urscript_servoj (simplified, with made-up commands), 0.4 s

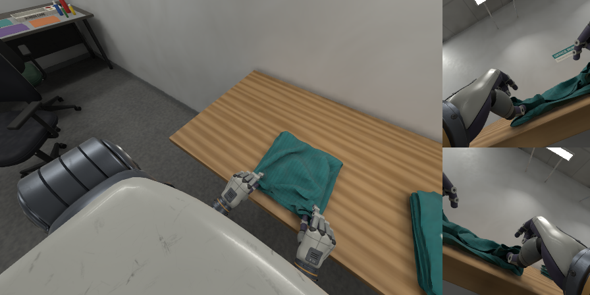R joints 16 42 -89 109 -99 -80 123, 391 -86 61, 92 27 -29, 30 1 96, 27, tips 15 18 124, 15 76 125, 6 44 74, -10 40 66, -21 39 59. L joints -2 41 -69 110 -109 -69 126, 386 99 59, 93 -24 -29, -30 0 -95, 26, tips 15 -18 124, 15 -75 125, 6 -44 74, -10 -41 66, -21 -39 60. Torso joints 708. Base. Head 39 54. Camera 107 46 609, 46 37 -81, 63 -78 0
right: servoj([0.2757, 0.7417, -1.5593, 1.9078, -1.7347, -1.3909, 2.1441])
right: rq_move(184)
right: set_thumb([0.015, 0.018, 0.124])
right: set_index([0.015, 0.076, 0.125])
right: set_middle([0.006, 0.044, 0.074])
right: set_ring([-0.010, 0.040, 0.066])
right: set_little([-0.021, 0.039, 0.059])
left: servoj([-0.0301, 0.7194, -1.1956, 1.9131, -1.9021, -1.2009, 2.2055])
left: rq_move(185)
left: set_thumb([0.015, -0.018, 0.124])
left: set_index([0.015, -0.075, 0.125])
left: set_middle([0.006, -0.044, 0.074])
left: set_ring([-0.010, -0.041, 0.066])
left: set_little([-0.021, -0.039, 0.060])
set_torso([0.708])
set_base([0.000, 0.000, 0.0000])
set_head([0.6768, 0.9471])

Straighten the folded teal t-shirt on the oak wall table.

right: servoj([0.2763, 0.7835, -1.5324, 2.0113, -1.5772, -1.3097, 2.0863])
right: rq_move(181)
right: set_middle([0.006, 0.044, 0.075])
left: servoj([-0.0498, 0.7664, -1.1549, 2.0232, -1.7216, -1.1025, 2.1166])
left: rq_move(182)
left: set_index([0.015, -0.076, 0.125])
left: set_middle([0.006, -0.044, 0.075])
left: set_little([-0.022, -0.039, 0.059])
set_base([0.000, 0.000, 0.0001])
